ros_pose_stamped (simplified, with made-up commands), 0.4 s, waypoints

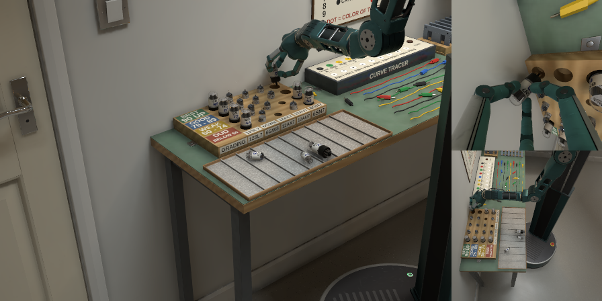R 320 -467 100, 45 -40 -80, 28 91 -30, 23, tips 0 -21 152, 14 8 150, -20 11 152. Base. Camera 588 1357 859, -4 -87 -49, -100 8 -4
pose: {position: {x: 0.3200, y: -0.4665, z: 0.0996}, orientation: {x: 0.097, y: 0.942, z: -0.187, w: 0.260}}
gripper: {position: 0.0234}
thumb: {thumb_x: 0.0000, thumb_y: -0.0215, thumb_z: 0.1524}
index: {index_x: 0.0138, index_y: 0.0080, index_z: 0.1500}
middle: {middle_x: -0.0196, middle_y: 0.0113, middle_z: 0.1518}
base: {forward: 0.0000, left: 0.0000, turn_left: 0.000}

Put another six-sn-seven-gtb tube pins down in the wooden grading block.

pose: {position: {x: 0.3206, y: -0.4669, z: 0.0941}, orientation: {x: 0.093, y: 0.933, z: -0.200, w: 0.285}}
gripper: {position: 0.0084}
thumb: {thumb_x: 0.0000, thumb_y: -0.0165, thumb_z: 0.1504}
index: {index_x: 0.0128, index_y: 0.0080, index_z: 0.1500}
middle: {middle_x: -0.0136, middle_y: 0.0063, middle_z: 0.1488}
